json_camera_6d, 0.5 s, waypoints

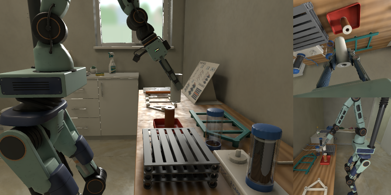R 117 -56 793, 54 81 21, -3 -23 97, 41. Base. Camera 354, -1 -97 -23
{"arm": {"position": [0.117, -0.056, 0.793], "rotation": [-0.838, 0.537, 0.097, -0.035, -0.229, 0.973], "gripper": 0.041}, "base": [0.000, 0.000, 0.000]}

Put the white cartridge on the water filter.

{"arm": {"position": [0.208, 0.001, 0.630], "rotation": [-0.815, 0.514, 0.268, 0.172, -0.228, 0.958], "gripper": 0.030}, "base": [0.000, 0.000, 0.000]}
